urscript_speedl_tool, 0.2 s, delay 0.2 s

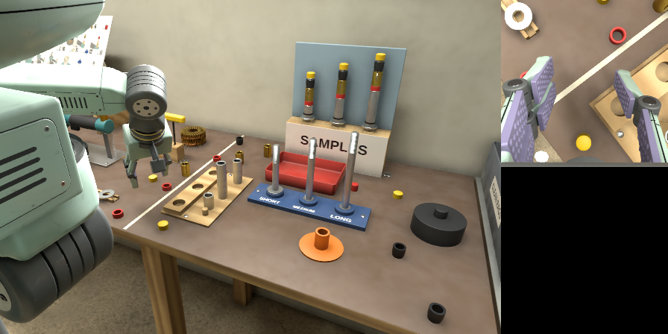R -231 378 694, -22 87 45, 89 -1 45, 58. Base. Camera 1236, 0 47 88, 100 1 0

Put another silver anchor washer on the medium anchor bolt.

speedl(in_tool([0.146, -0.117, 0.099, 0.34, -0.03, -0.62]), a=5)
rq_move(132)
set_base([0.000, 0.000, 0.00])
